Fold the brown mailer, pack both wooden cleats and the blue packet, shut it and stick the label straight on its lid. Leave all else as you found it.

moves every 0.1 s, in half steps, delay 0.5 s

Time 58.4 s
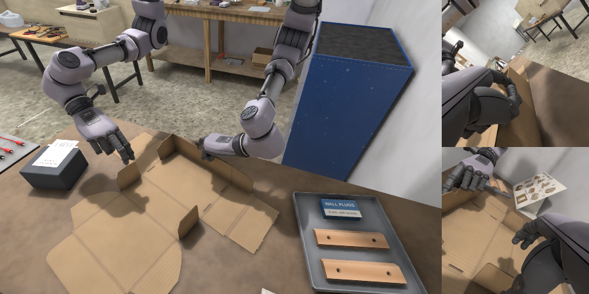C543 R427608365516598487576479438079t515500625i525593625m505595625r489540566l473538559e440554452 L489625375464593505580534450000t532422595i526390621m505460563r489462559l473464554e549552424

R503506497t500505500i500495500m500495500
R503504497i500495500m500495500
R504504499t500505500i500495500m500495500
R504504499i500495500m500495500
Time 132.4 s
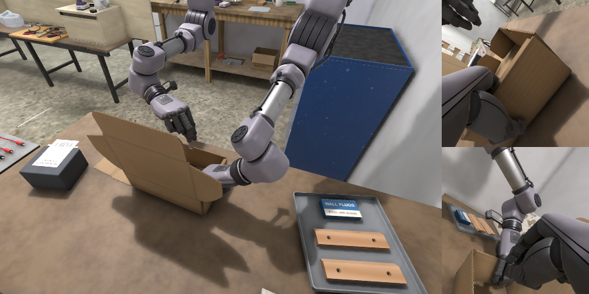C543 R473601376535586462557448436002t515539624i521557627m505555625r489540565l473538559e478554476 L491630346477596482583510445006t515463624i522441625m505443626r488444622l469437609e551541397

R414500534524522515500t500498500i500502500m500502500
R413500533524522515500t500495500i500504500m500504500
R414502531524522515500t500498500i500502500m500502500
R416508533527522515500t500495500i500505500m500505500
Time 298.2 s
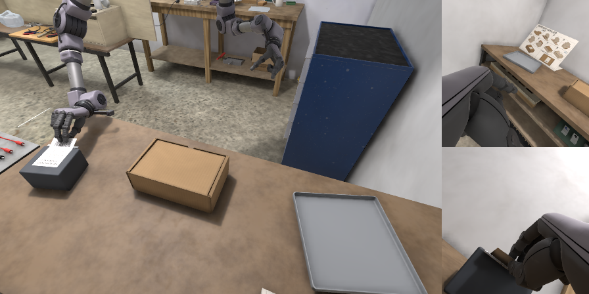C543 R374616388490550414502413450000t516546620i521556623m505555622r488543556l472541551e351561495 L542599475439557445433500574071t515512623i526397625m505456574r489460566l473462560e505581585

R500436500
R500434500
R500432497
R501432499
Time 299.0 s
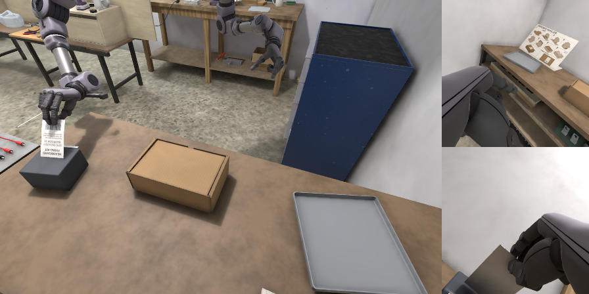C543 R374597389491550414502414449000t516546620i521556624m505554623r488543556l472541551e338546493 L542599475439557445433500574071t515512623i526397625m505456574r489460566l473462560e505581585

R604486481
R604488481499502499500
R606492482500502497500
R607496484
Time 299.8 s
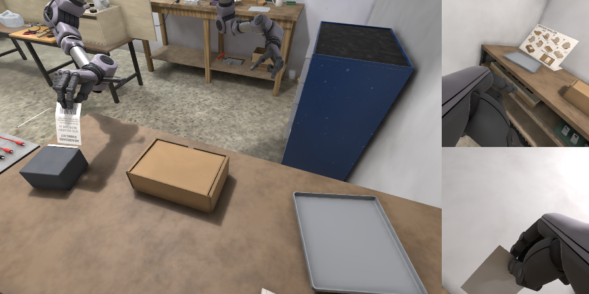C543 R398581384487550414500414450000t516546620i521556624m505554623r488543556l472541551e349559493 L541599475439557445433500574071t515512623i526397625m505456574r489460566l473462560e505581585

R603500471499508501500
R603506471499508501500
R601510473500508500500
R603514474500508500500
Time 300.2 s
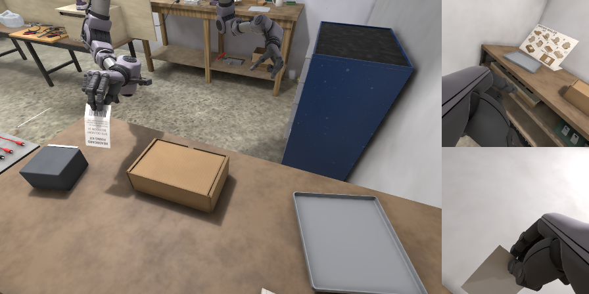C543 R419580380485550415497414449000t516546620i521556624m505554623r488543556l472541551e375576495 L541599475439557445433500574071t515512623i526397625m505456574r489460566l473462560e505581585

R600520477500508500500
R597528480501508499500
R592532480501506499500t505527485i498478488
R558532489
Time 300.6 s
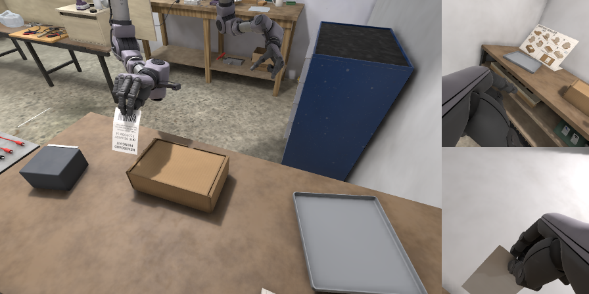C543 R441580374479550416495414450000t516546620i521556624m505554623r488543556l472541551e403582491 L542599475439557445433500574071t515512623i526397625m505456574r489460566l473462560e505581585

R521530495
R499522501
hold
hold
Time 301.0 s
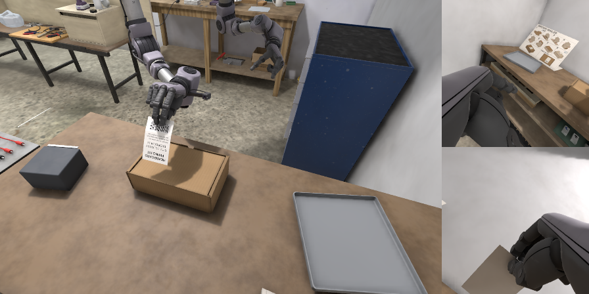C543 R462585369473550417492413451000t516546620i521556624m505554623r488543556l472541551e425579483 L542599475439557445433500574071t515512623i526397625m505456574r489460566l473462560e505581585

hold
hold
hold
hold
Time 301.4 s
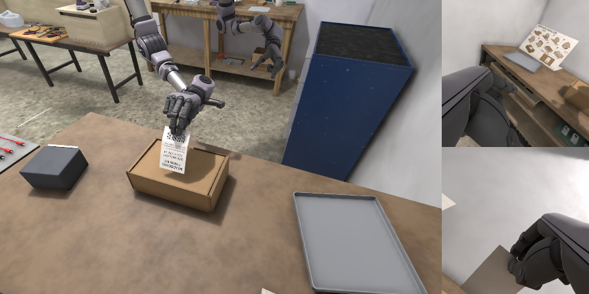C543 R470590367472550418491414451000t516546621i521556624m505554623r488543556l472541551e432577479 L542599475439557445433500574071t515512623i526397625m505456574r489460566l473462560e505581585

hold
hold
hold
hold
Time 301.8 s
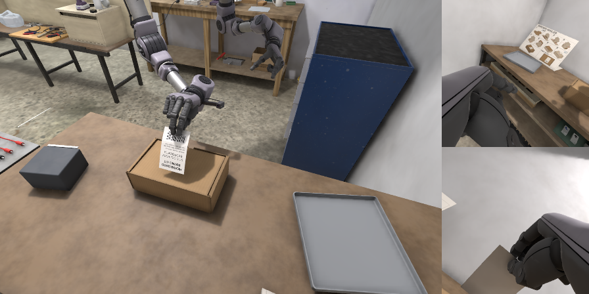C543 R469590367473550418491414450000t516546621i521556624m505554623r488543556l472541551e431577479 L542599475439557445433500574071t515512623i526397625m505456574r489460566l473462560e505581585

hold
hold
Rt504526485i498477488m500484490
hold
hold
hold
hold
hold
hold
hold
hold
hold
hold
hold
hold
hold
hold
hold
hold
hold
hold
Rt504525486i498477487
hold
hold
hold
hold
hold
hold
hold
hold
hold
hold
hold
hold
hold
hold
hold
hold
hold
hold
hold
hold
hold
hold
hold
hold
hold
hold
hold
hold
hold
hold
hold
Rt504524487i498476487
hold
hold
hold
hold
hold
hold
hold
hold
hold
hold
hold
hold
hold
hold
hold
hold
hold
hold
hold
hold
hold
hold
hold
hold
hold
hold
hold
hold
hold
hold
hold
hold
hold
Ri498476486
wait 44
R500520492501498504500
R498536484503496508500
R498540490502496507500
R501532504
R506532517
R509536525
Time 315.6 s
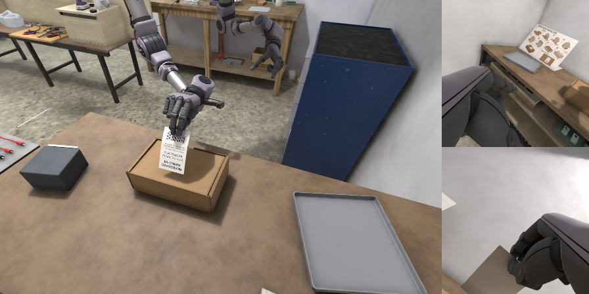C543 R469590367473550418491414450000t516546621i521555624m505554623r488543556l472541551e431577479 L542599475439557445433500574071t515512623i526397625m505456574r489460566l473462560e505581585

R509538525
R507540521
R506542517
R504540513
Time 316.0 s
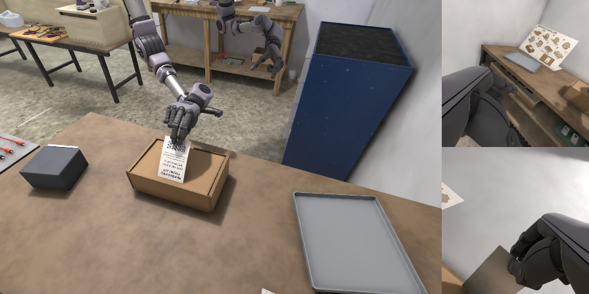C543 R469598366472550418496414449000t516546621i521555624m505554623r488543556l472541551e431576477 L542599475439557445433500574071t515512623i526397625m505456574r489460566l473462560e505581585

R503526508
hold
hold
hold
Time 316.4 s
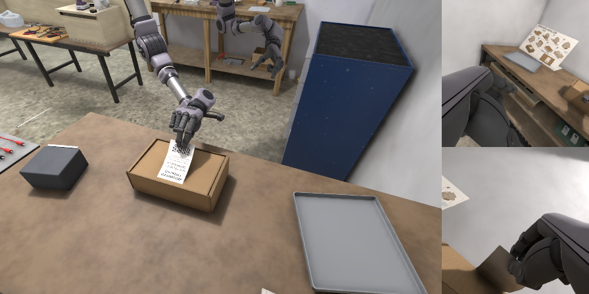C543 R471606371472550418496414449000t516546621i521555624m505554623r488543556l472541551e432576478 L542599475439557445433500574071t515512623i526397625m505456574r489460566l473462560e505581585

hold
hold
hold
hold
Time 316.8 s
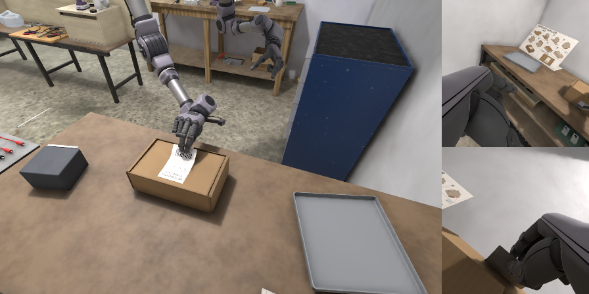C543 R472611372472550418496414449000t516546621i521555624m505554623r488543556l472541551e433576477 L542599475439557445433500574071t515512623i526397625m505456574r489460566l473462560e505581585

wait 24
R499496496510504493500t503521490i498480490m500487492
R497492492517508486500t501508497i499492497m500495497
R496488490521508481500t500499500i500501500m500500499
R494490489522508483500t500500499i500500499m500499500
R494492489524508484500i500500499m500499500
R496492487527506484500t499500500m500499499
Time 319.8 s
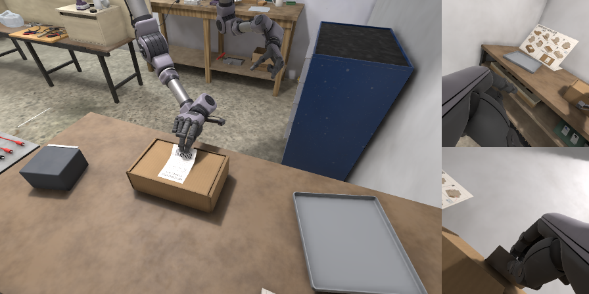C543 R472611372472550418496414449000t516546621i521555624m505554623r488543556l472541551e433576477 L542599475439557445433500574071t515512623i526397625m505456574r489460566l473462560e505581585

R496492487532504484500t500499500i500502500m500501499
R494494486537502488500t500498500i500503501m500502499
R495494485539500488500t500490501i501507501m500507500r500499502l500499502
R495496485538500487500t499490502i500504501m500505501r500498504l500498503
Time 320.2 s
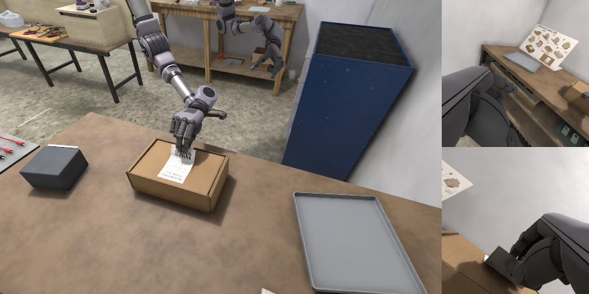C543 R471610371475564428483423438000t516544621i521556624m505556624r488543556l472541551e435576479 L542599475439557445433500574071t515512623i526397625m505456574r489460566l473462560e505581585

R495498485538500487500t499485503i501506501m500506502r500499505l500499504
R494500486538500489500t499487502r500499506l500499504
R494504486539500488500t499482502i501507500m500507501r500499505l500499504
R494508486539502488500t499486502i500503500m500503500r500499504l500499503
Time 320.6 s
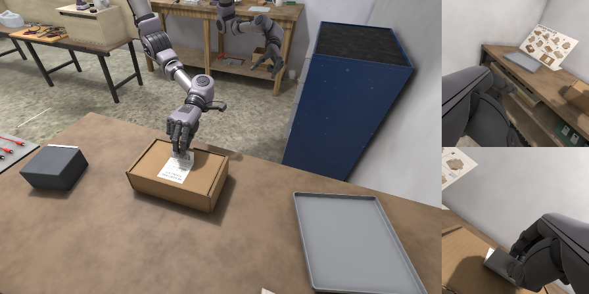C543 R470609369481581445473442423000t516543621i521558624m505557623r488543556l472541551e437575479 L542599475439557445433500574071t515512623i526397625m505456574r489460566l473462560e505581585

R494510486539500488500t500486502i500505500m500505500r500500502l500499502
R493512487539500488500t500490501i500504500m500504500
R491510486537500488500t501492500i501507500m500507500l500500501
R493508485537500488500t500497500i500504500m500504500
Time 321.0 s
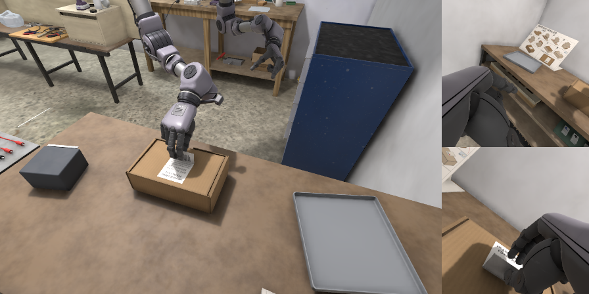C543 R470609366490595469470468410018t515532623i522565625m505564625r489541562l473539556e439572473 L542599475439557445433500574071t515512623i526397625m505456574r489460566l473462560e505581585

R494508489531500491500t500498499i500505500m500505500
R496506493524502492500
R497508497521502493500t499502500i500501500
R499506496520500494500t499500500i500503500m500504500
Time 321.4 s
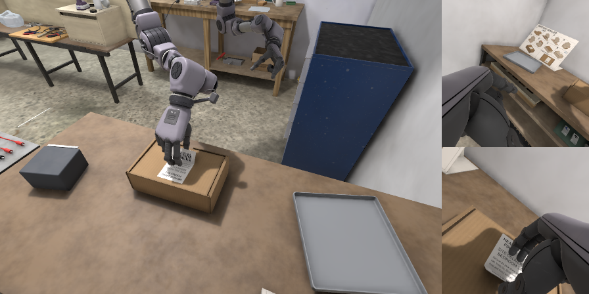C543 R469610365499600498468498405043t515513625i523571625m505570625r489540566l473537559e440567462 L542599475439557445433500574071t515512623i526397625m505456574r489460566l473462560e505581585

R500508503t499500500i500504500
R503508511500500500500i501507500m500504500
R505508515496500501500t499497500i501510501m500507501
R503508514496500501500t499498500m500505501
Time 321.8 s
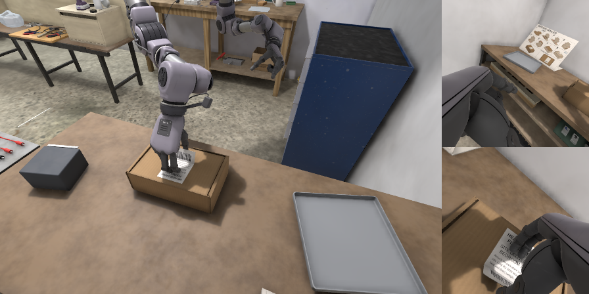C543 R468612363507598520468521408053t516509624i523577625m505576625r489540566l473538559e440560452 L542599475439557445433500574071t515512623i526397625m505456574r489460566l473462560e505581585

R504510513496500501500t499496500i501512501m500508501
R504510513496500501500t500501500i501509500m500505500
R504510513497500503500t500498500i501513499m500508500
R504512513497500503500t501500500i501511499m500505500
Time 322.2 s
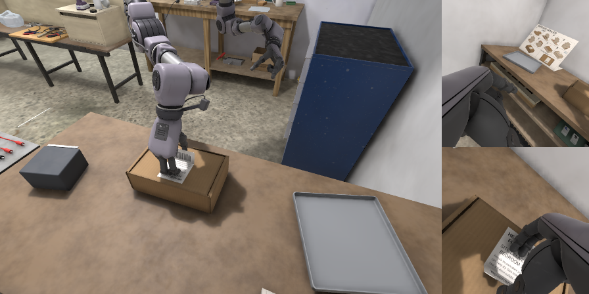C543 R468612363509596527469528409053t515511624i523577625m505579625r489540566l473538559e440557448 L542599475439557445433500574071t515512623i526397625m505456574r489460566l473462560e505581585

R504512513496500501500t500496500i501513499m500507500
R502510513497498500500t500499500i501510500m500504501
R502510513497498500500t500496500i501513499m500507501
R503512511497500503500t500498500i501510499m500504501
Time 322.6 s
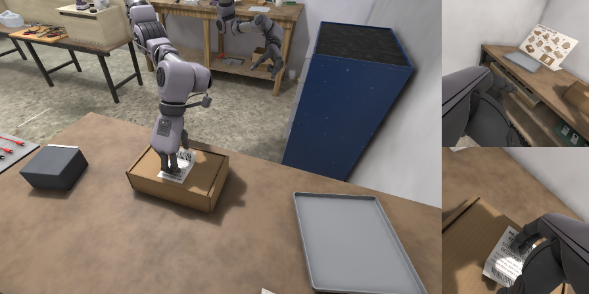C543 R469611364508597522468524408061t514508624i524583626m505585625r489540566l473538559e440560452 L542599475439557445433500574071t515512623i526397625m505456574r489460566l473462560e505581585

R504512513497500503500t500495500i501510498m500507500
R503510511497500500500t500493500i501509499m500510500
R502510510t500492500i500505500m500512500
Ri500497501m500511500
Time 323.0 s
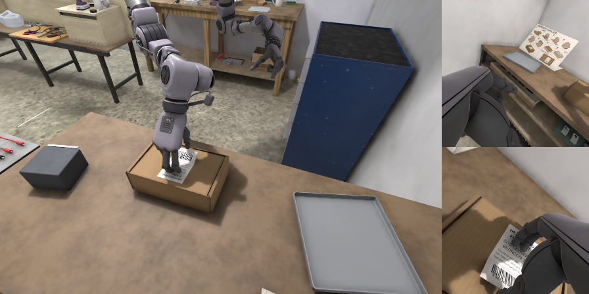C543 R470612366506598518468519407069t515506624i524590625m505591625r489540566l473538559e440562455 L542599475439557445433500574071t515512623i526397625m505456574r489460566l473462560e505581585

R500510503503500500500i499493501m500510500
Ri499495501m500510500
Ri500498501
Rm500511501
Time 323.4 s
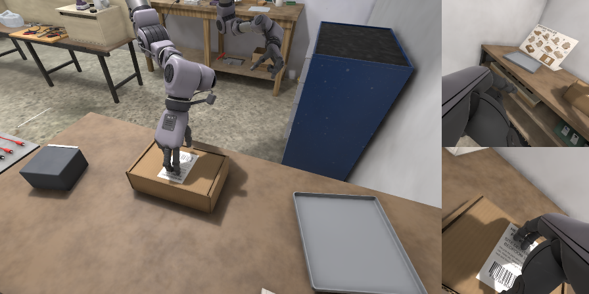C543 R470612367505599514468515406084t515501624i526603624m505595625r489540566l473538559e440564458 L542599475439557445433500574071t515512623i526397625m505456574r489460566l473462560e505581585

hold
Ri500499500
Rm500511500
Rm500512500
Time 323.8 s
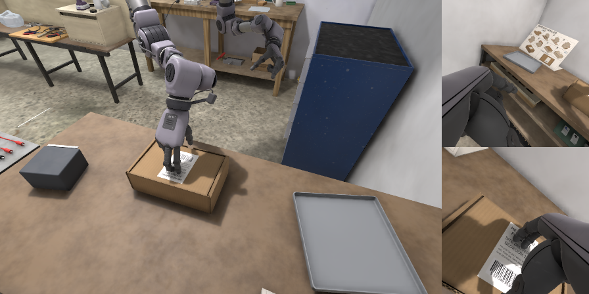C543 R470612368504599514468514406088t515495624i525599625m505597624r489540566l473538559e440564458 L542599475439557445433500574071t515512623i526397625m505456574r489460566l473462560e505581585

hold
hold
hold
Rm500512500
hold
Rm500513499
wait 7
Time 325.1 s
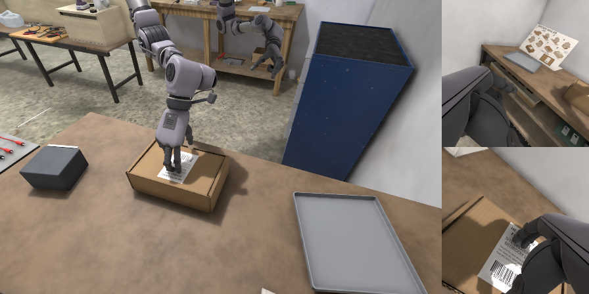C543 R470612368504599513468514406088t515495624i525598626m505599625r489540566l473538559e440564458 L542599475439557445433500574071t515512623i526397625m505456574r489460566l473462560e505581585

hold
hold
Rm500511500
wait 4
Rm500510500
hold
hold
hold
R499502501497500500500t500501500i500499500m500503500
R497494500492500503500t501507501i500497500m500498500
R496494496492500503500t501522502i499490502m500487500r500500498l500500498
R496496490t501528500i499487501m500484499r500500497
R497502489497500500500t500495499i500502499m500501500r500500501l500500501
R497502489496500501500t500487498i500503498m500503500
R496502490496500501500t500489499i500501499m500501500
R497502489496500501500t500506499i500498500m500494499r500500499l500500499
R497502489494500500500t501525498i499491501m500487499r500500497l500500497
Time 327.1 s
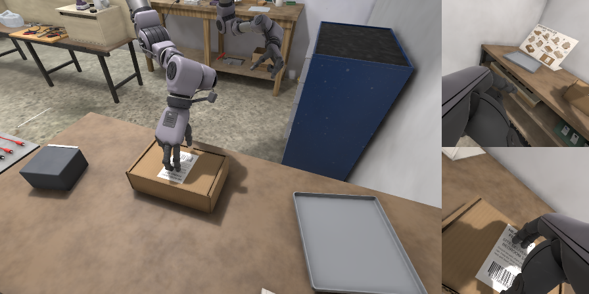C543 R470611368503600509467509406075t515504626i525593626m505596626r489540565l473538559e440565460 L542599475439557445433500574071t515512623i526397625m505456574r489460566l473462560e505581585

R498502490496500501500t500501500i500497500m500499500r500500501l500499500
R497502492496500501500t499496500i500497500m500499501r500500502l500500501
R497500489496500501500t499493500i500497499m500498500
R496502490496500501500t500501500m500495500
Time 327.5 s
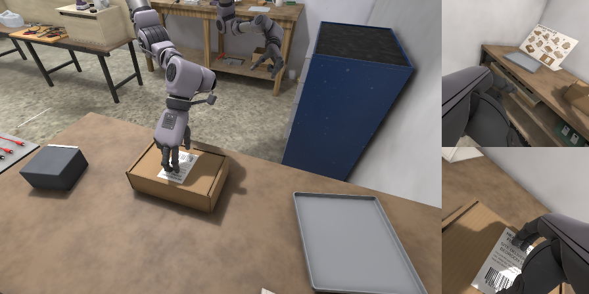C543 R469611365502600507467507406073t515504625i524590625m505592625r489540566l473538560e440565459 L542599475439557445433500574071t515512623i526397625m505456574r489460566l473462560e505581585

R496502490496500501500t500504500i500495500m500495500
R496502490t500504500i500495500m500495500
R497502489496500501500t500510499i500495500m500495499r500500498l500500499
R498502490t499500500i500499500m500499500r500500499l500500501
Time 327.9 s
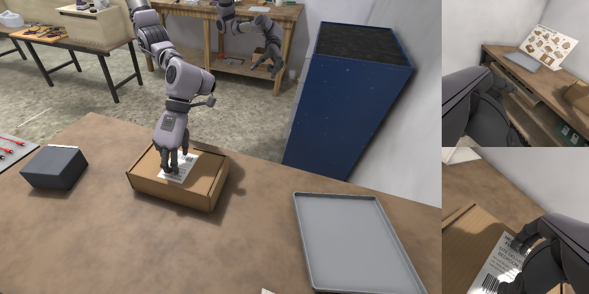C543 R468612363501600503467503406058t515512625i524585626m505586625r489540566l473537559e440564458 L542599475439557445433500574071t515512623i526397625m505456574r489460566l473462560e505581585

R498504493496500501500t500501500i500497500m500498500l500500501
R497512494t501509499i500495500m500496500l500500499
R499518499t502525494i499488498m500488497r500500498l500500497
R500506500t500499500i500500501m500499500r500500501l500499500
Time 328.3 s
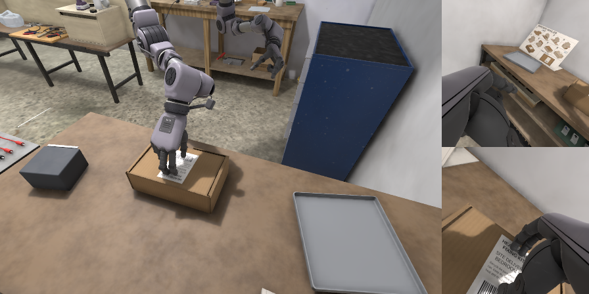C543 R467612361500600501467501405050t515515624i523579625m505580625r489540566l473538559e440564457 L542599475439557445433500574071t515512623i526397625m505456574r489460566l473462560e505581585

R500494506i500503501l500500501
R506490520t499486503i501506501m500505502
R510496529
R509508525i500500499
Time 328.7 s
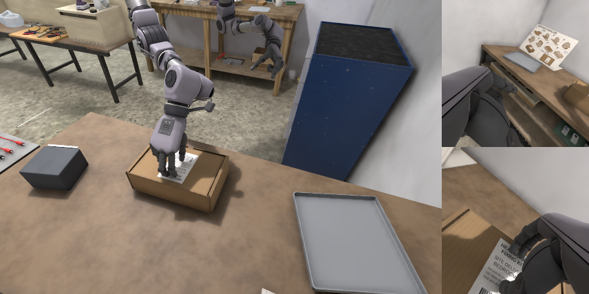C543 R467613359499600498467498406041t515520624i523575625m505576625r489540565l473538560e440563457 L542599475439557445433500574071t515512623i526397625m505456574r489460566l473462560e505581585

R503518511
R500504500
R501492504i500500501
R506490517m500501500
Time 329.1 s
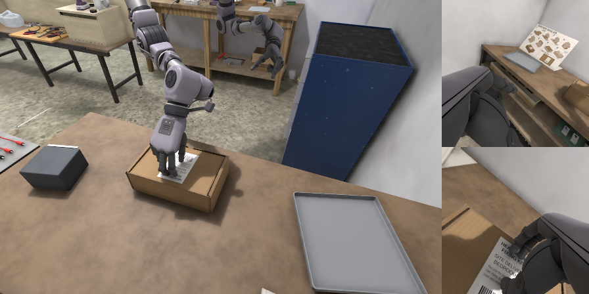C543 R467613360499600498467498406039t515520624i523575626m505574625r489540566l473538559e439564458 L542599475439557445433500574071t515512623i526397625m505456574r489460566l473462560e505581585

R510494529
R509510525
R503520511
R500514500
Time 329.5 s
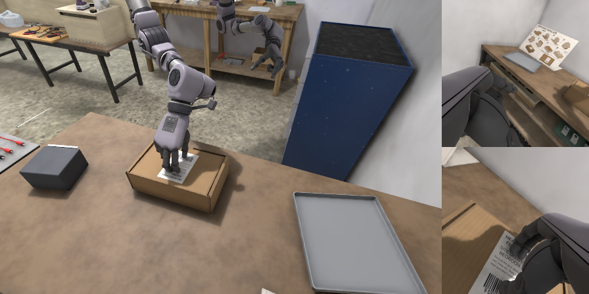C543 R468614363499600498467498406042t514518625i523575625m505574625r489540566l473538559e440566460 L542599475439557445433500574071t515512623i526397625m505456574r489460566l473462560e505581585

hold
R500510503i500503500
hold
Rt501501500i500504500
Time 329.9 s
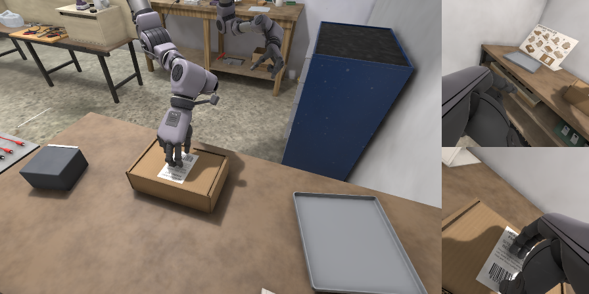C543 R470613368499600498467498406042t515518625i523575626m505575625r489540566l473538559e440568464 L542599475439557445433500574071t515512623i526397625m505456574r489460566l473462560e505581585

hold
Ri500504500
L500500503
Rt501502500
hold
Rt502502500
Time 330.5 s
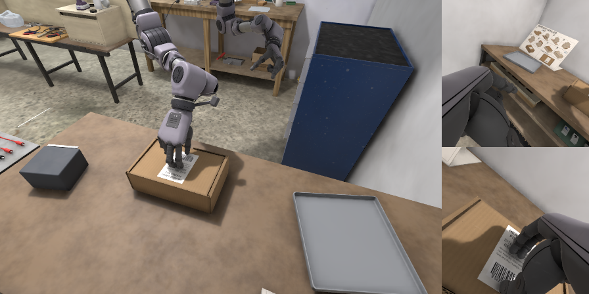C543 R470614367499600498467497406042t514518624i523574625m505575625r489540566l473538559e440568464 L542599475439557445433500574071t515512623i526397625m505456574r489460566l473462560e505581585

hold
Ri500501501
hold
Rm500500501
R497500506i500502501
R495468511
R490444516t500498500i500503500m500502500
R489450514t499496500m500503499
R488472516t499498500i500499499m500501499
R485480522t499496500i500501500m500503500
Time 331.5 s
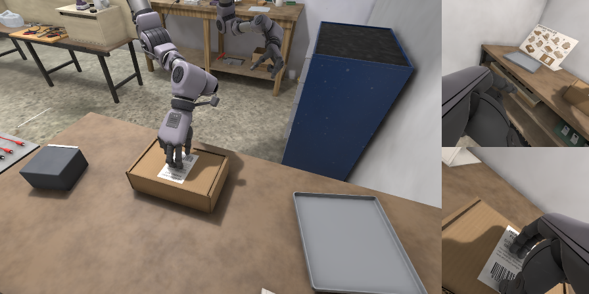C543 R470614367499600497467497406042t515519625i523575625m505575625r489540566l473538559e440568464 L542599475439557445433500574071t515512623i526397625m505456574r489460566l473462560e505581585

R484480526t500498500i500501500m500502500
R482478527t500495500i500505500m500505500 L500500500
R481478529t500498500i500501500m500501500
R482476527t500496500i500503500m500503500
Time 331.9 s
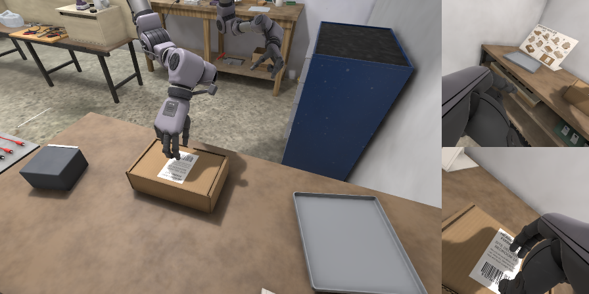C543 R468606370499600498467498406045t516518624i523579626m505577626r489540566l473538559e439569466 L542599475439557445433500574071t515512623i526397625m505456574r489460566l473462560e505581585

R482478527t500498500m500501500
R481476526t500495500i500505500m500505500
R481478526t500498500i500502500m500502500
R482478524t500496500i500504500m500504500
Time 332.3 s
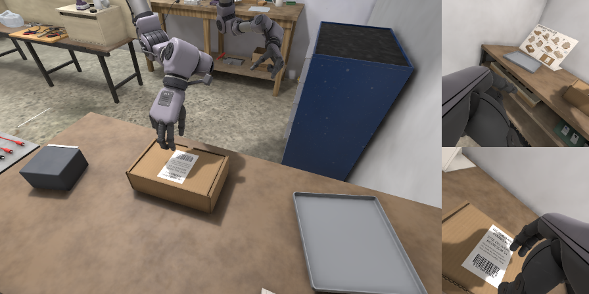C543 R465601375499600498467498406051t515514625i523580626m505580625r489540566l473538559e437572471 L542599475439557445433500574071t515512623i526397625m505456574r489460566l473462560e505581585

R482478527t500498500i500502500m500502500
R481478529t500495500i500505500m500505500
R482480524t500492500i501507500m500507500
R490488513t500491500i501508500m500509500
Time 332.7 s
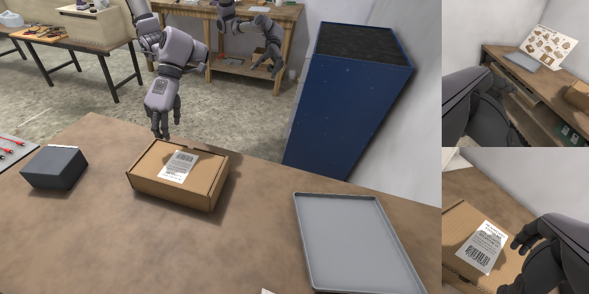C543 R461596381499600498467498406058t515510625i524583626m505583625r489540566l473538559e435574475 L542599475439557445433500574071t515512623i526397625m505456574r489460566l473462560e505581585

Rm500506500
hold
hold
hold
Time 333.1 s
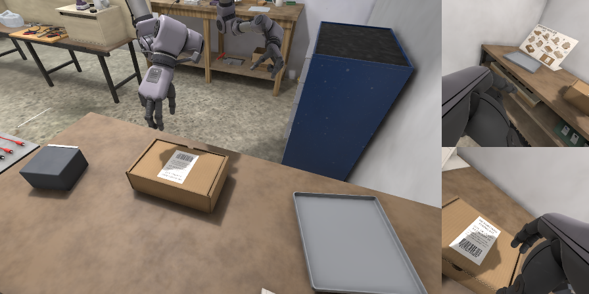C543 R457592387499600498467498406066t515507625i524587626m505587625r489540566l473538559e434576479 L542599475439557445433500574071t515512623i526397625m505456574r489460566l473462560e505581585

hold
hold
hold
hold
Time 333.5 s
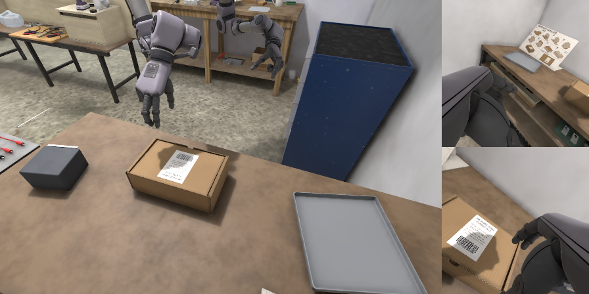C543 R456590388499600498467498406083t515498625i525595626m505596625r489540566l473538559e434576480 L542599475439557445433500574071t515512623i526397625m505456574r489460566l473462560e505581585

hold
hold
hold
hold
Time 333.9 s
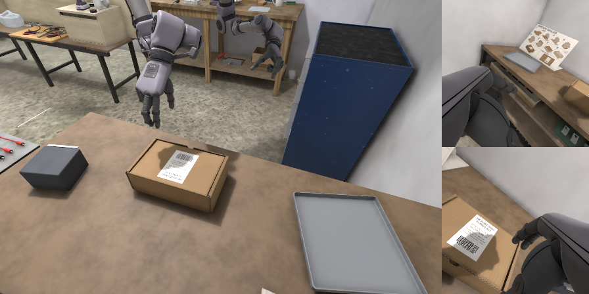C543 R456590388499600498467498406083t515498625i525595626m505596625r489540566l473538559e434576480 L542599475439557445433500574071t515512623i526397625m505456574r489460566l473462560e505581585

hold
hold
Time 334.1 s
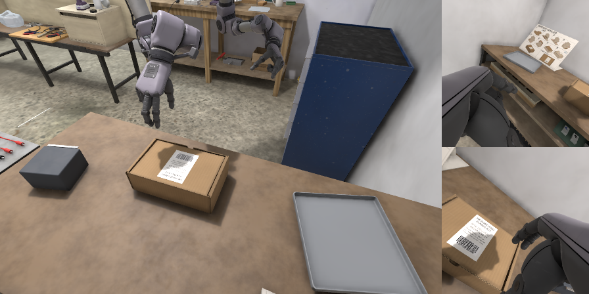C543 R456590388499600498467498406083t515498625i525595626m505596625r489540566l473538559e434576480 L542599475439557445433500574071t515512623i526397625m505456574r489460566l473462560e505581585

hold
hold
hold
hold
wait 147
done
